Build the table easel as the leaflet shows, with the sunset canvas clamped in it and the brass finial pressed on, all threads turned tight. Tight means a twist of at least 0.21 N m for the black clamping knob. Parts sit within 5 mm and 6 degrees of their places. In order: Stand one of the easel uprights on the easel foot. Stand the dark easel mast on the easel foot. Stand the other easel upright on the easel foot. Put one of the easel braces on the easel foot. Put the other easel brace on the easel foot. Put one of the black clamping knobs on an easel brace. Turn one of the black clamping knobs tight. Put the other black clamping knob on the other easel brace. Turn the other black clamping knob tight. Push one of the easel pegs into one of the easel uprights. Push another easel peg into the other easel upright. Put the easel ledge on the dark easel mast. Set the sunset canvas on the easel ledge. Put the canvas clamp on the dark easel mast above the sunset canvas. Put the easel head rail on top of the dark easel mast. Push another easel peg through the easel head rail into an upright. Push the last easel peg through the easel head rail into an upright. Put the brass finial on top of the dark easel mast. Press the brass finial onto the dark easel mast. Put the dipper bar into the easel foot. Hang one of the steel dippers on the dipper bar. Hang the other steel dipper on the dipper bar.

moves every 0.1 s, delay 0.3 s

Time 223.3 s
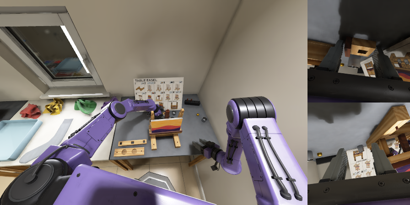C550 R572677310463562569408487463050e569564291 L526695375563577512481500598060e454600315

R483475496505485496500e504474495 L500498500500500500460
R472458494509476494500e500460491 L500488500500500500460
R466448492512470492500 L498477498499500500490
R461442490515466492500e494447481 L487467488491501497490
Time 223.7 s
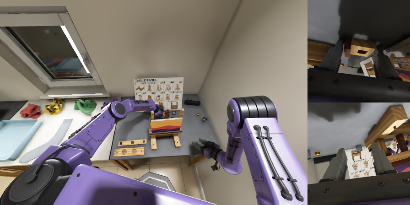C550 R569673309459562567411490455078e569560290 L526695375563577512481500598051e454600315

R459441489518464492500e499447475 L474463474480503493490
R458444488521463494500 L462459465472505486500
R457449488523463495500 L458455461468505478500
R457457488525465497500 L457452463470502470500
